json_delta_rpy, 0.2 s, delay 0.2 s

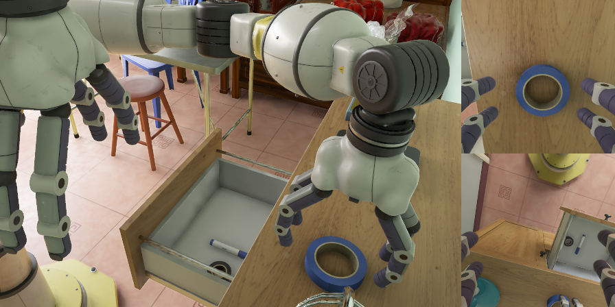R 572 -1 1053, 0 0 -100, -37 93 0, 202, tips 30 -117 235, 29 116 235, -29 116 235, -29 -116 235. L 909 236 865, -4 -1 -100, 100 7 -4, 147, tips 29 87 234, 29 -86 234, -29 -86 234, -29 86 234. Camera 956 -234 1403, -40 68 -61, 86 51 1

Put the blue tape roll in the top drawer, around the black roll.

{"right": {"position": {"x": 0.0, "y": -0.1, "z": 0.0}}, "left": {"position": {"x": 0.6, "y": -0.2, "z": 0.1}}}
